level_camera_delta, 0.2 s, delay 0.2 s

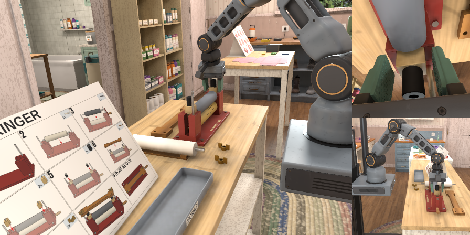R 135 291 1159, 8 98 19, -92 0 40, 50. Base. Camera 420, -2 34 94, 100 6 0

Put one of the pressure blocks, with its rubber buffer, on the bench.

R500500500500500500460
